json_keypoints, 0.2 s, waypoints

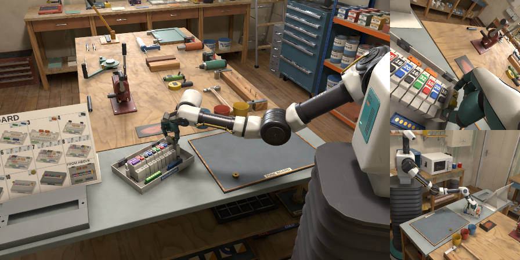R 650 -335 90, -1 -1 -100, 84 -54 0, 25, tips 16 19 124, 15 73 125, 7 45 63, -10 43 56, -22 41 51. Base. Camera 335 713 812, 17 -83 -53, -98 -20 -1
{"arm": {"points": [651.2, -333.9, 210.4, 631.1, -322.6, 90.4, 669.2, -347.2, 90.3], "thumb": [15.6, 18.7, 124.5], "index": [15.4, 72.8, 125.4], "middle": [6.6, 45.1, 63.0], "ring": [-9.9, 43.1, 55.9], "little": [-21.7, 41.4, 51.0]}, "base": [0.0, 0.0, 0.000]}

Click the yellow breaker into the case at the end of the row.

{"arm": {"points": [650.0, -334.2, 195.3, 637.8, -326.2, 75.2, 663.7, -342.9, 75.5], "thumb": [17.1, 38.4, 120.4], "index": [17.6, 54.1, 121.3], "middle": [6.6, 45.2, 63.0], "ring": [-10.1, 43.4, 55.6], "little": [-21.0, 40.5, 51.7]}, "base": [-0.2, -0.1, 0.000]}
